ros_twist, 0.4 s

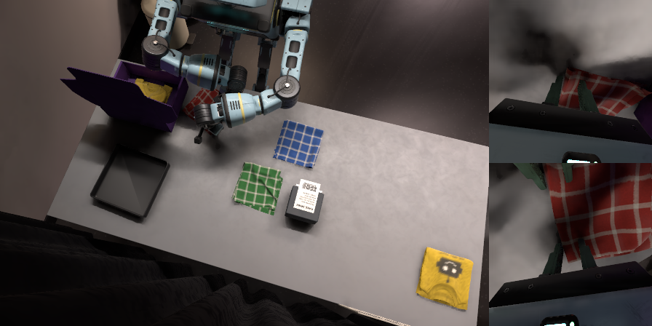R 432 63 816, 17 -17 -97, -40 -91 10, 30. L 535 18 816, -19 -3 -98, -39 -91 10, 30. Base. Camera 1039 349 2142, -28 -12 -95, -26 96 -4

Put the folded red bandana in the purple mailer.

right_twist: {linear: {x: -0.003, y: -0.011, z: -0.001}, angular: {x: 0.00, y: -0.01, z: 0.00}}
right_gripper: {position: 0.019}
left_twist: {linear: {x: -0.004, y: -0.007, z: 0.001}, angular: {x: -0.01, y: -0.01, z: -0.01}}
left_gripper: {position: 0.019}
cmd_vel: {linear: {x: 0.000, y: 0.000}, angular: {z: 0.000}}
